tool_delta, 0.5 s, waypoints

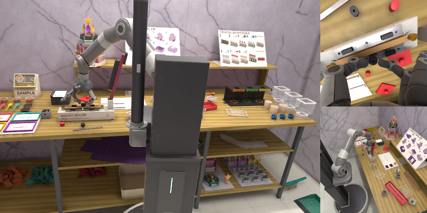R -446 647 1458, -8 100 2, -98 -9 18, 24, tips 0 -25 158, 30 123 159, 0 22 161, -30 123 158. Base. Camera 739, 3 40 92, 100 -7 0

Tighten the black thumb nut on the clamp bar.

R500500500500502484492t500505500i500502499m500494499r500502498 B500500500
